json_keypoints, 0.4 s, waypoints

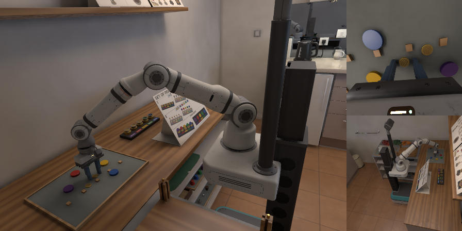R 592 406 21, 0 0 -100, 10 99 0, 39. Base. Camera -135 900 625, 47 -79 -40, -87 -48 -8
{"arm": {"points": [592.5, 406.4, 141.4, 589.0, 376.8, 21.4, 595.1, 435.7, 21.3]}, "base": [0.0, 0.0, 0.000]}

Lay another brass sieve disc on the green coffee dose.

{"arm": {"points": [592.4, 406.1, 141.1, 589.9, 384.6, 21.2, 594.4, 427.4, 21.1]}}
